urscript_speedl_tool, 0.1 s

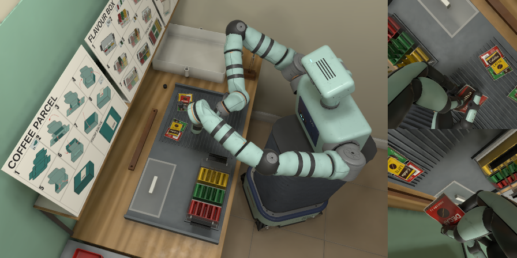R 29 1125 743, -99 9 13, -2 75 -66, 0, tips 13 33 104, 18 42 105, 4 44 104. L 43 1107 718, 13 61 78, 12 -79 60, 0, tips 13 -33 104, 17 -44 106, 4 -44 105. Base. Camera 1343, 2 85 52, 100 -2 0

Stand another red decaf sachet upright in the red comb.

speedl(in_tool([-0.003, -0.003, -0.001, 0.00, 0.00, 0.00]), a=5) # right
rq_move(255) # right
set_thumb([-0.005, -0.050, 0.015]) # right
set_index([-0.001, 0.041, 0.015]) # right
set_middle([0.000, 0.016, 0.005]) # right
speedl(in_tool([0.002, 0.005, -0.001, 0.00, 0.00, 0.00]), a=5) # left
rq_move(255) # left
set_thumb([0.000, 0.000, 0.000]) # left
set_index([0.000, 0.000, 0.000]) # left
set_middle([0.000, 0.000, 0.000]) # left
set_base([0.000, 0.000, 0.00])
